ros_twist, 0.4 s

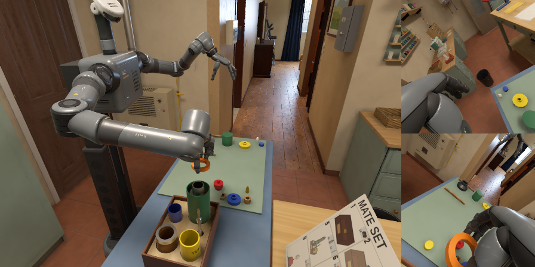R 503 -388 226, -2 0 -100, 13 99 0, 59, tips 17 6 123, 27 81 124, 6 81 125, -13 42 57. L 567 215 376, 0 0 -100, -100 0 0, 96, tips 17 13 122, 29 -106 123, 6 -107 125, -18 -107 121. Base. Camera 589 -1009 663, -12 88 -46, 99 11 -4

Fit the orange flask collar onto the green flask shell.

right_twist: {linear: {x: -0.003, y: -0.159, z: -0.003}, angular: {x: -0.01, y: 0.03, z: -0.50}}
right_gripper: {position: 0.044}
right_thumb: {thumb_x: 0.000, thumb_y: 0.000, thumb_z: 0.000}
right_index: {index_x: 0.000, index_y: 0.000, index_z: 0.000}
right_middle: {middle_x: 0.000, middle_y: 0.000, middle_z: 0.000}
right_ring: {ring_x: 0.000, ring_y: 0.000, ring_z: 0.000}
left_twist: {linear: {x: 0.000, y: 0.000, z: 0.000}, angular: {x: 0.00, y: 0.00, z: 0.00}}
left_gripper: {position: 0.096}
left_thumb: {thumb_x: 0.000, thumb_y: 0.000, thumb_z: 0.000}
left_index: {index_x: 0.000, index_y: 0.000, index_z: 0.000}
left_middle: {middle_x: 0.000, middle_y: 0.000, middle_z: 0.000}
left_ring: {ring_x: 0.000, ring_y: 0.000, ring_z: 0.000}
cmd_vel: {linear: {x: 0.000, y: 0.000}, angular: {z: 0.000}}
